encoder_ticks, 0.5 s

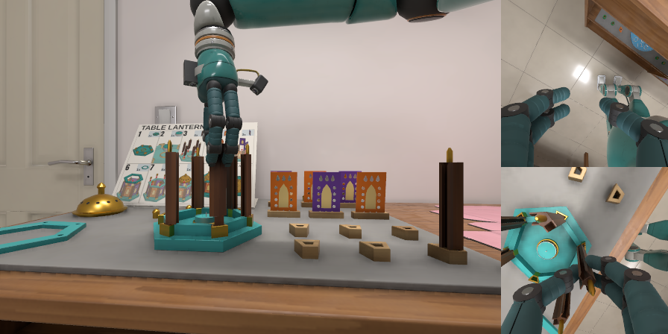R joints 134 61 -90 95 -61 91 60, 489 -127 139, -9 0 -100, -100 0 9, 2, tips 0 -10 144, 12 9 146, -12 9 146. L joints 155 106 -92 122 -54 110 -37, 327 324 235, 0 0 -100, 0 -100 0, 35, tips 0 27 145, 12 -25 146, -12 -25 146. Torso joints 403. Base. Head -25 0. Camera 180 -37 123, 91 -42 0, -42 -91 0
3570,2740,1020,3124,1350,3086,2736,2,0,-10,144,12,9,146,-12,9,146,3809,3249,1006,3439,1437,3300,1629,35,0,27,145,12,-25,146,-12,-25,146,403,0,0,2048,1768,2048

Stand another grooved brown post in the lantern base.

3557,2740,1017,3136,1340,3072,2741,0,0,15,129,12,-14,135,-12,-12,135,3809,3249,1006,3439,1437,3300,1629,36,0,27,145,12,-26,146,-12,-26,146,403,0,0,2048,1768,2048
